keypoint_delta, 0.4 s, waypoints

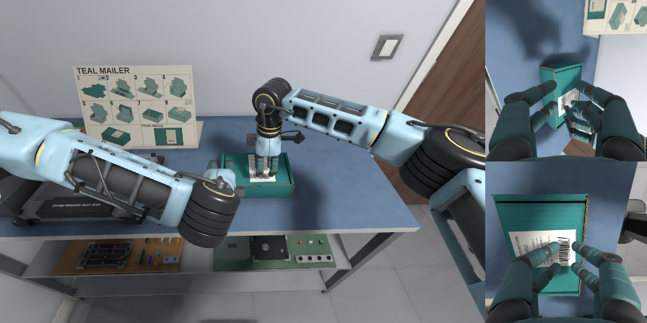R 63 424 393, 0 100 0, 2 0 -100, 15, tips 19 -16 131, 19 16 132, -19 15 131, -19 -16 131. L -47 376 307, -2 64 77, -1 -77 64, 26, tips 18 21 131, 19 -21 131, -19 -21 131, -19 21 131. Base. Head 0 45. Camera 1376, 0 71 71, 100 0 0

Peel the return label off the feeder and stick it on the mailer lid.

R576460488500500552502499448t500474500i500526499m500527500r500474500 L500500500500496502500503496t500500500i500499500m500500500r500500500 E499500
